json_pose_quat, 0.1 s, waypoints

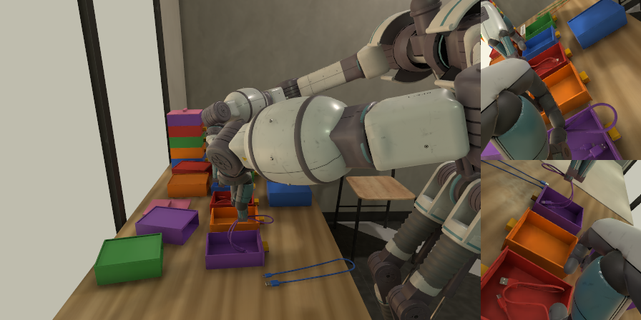R 687 -56 95, -2 0 -100, 2 100 0, 29, tips 24 24 133, 25 92 135, 9 54 93. L 613 231 115, -1 0 -100, -8 100 0, 0, tips 24 -45 134, 28 -65 136, 9 -55 81. Base. Camera 591 970 509, 3 -95 -31, -100 -2 -3
{"right": {"position": [0.687, -0.056, 0.095], "rotation": [0.008, -0.009, -1.000, 0.001], "gripper": 0.029, "thumb": [0.024, 0.024, 0.133], "index": [0.025, 0.092, 0.135], "middle": [0.009, 0.054, 0.093]}, "left": {"position": [0.613, 0.231, 0.115], "rotation": [0.003, 0.041, -0.999, 0.002], "gripper": 0.000, "thumb": [0.024, -0.045, 0.134], "index": [0.028, -0.065, 0.136], "middle": [0.009, -0.055, 0.081]}, "base": [0.000, 0.000, 0.000]}

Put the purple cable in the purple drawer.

{"right": {"thumb": [0.024, 0.023, 0.134], "middle": [0.009, 0.055, 0.093]}, "left": {"position": [0.653, 0.232, 0.075], "rotation": [0.000, 0.042, -0.999, 0.000], "thumb": [0.025, -0.050, 0.132], "index": [0.029, -0.062, 0.134], "middle": [0.009, -0.056, 0.081]}, "base": [-0.001, 0.000, 0.000]}
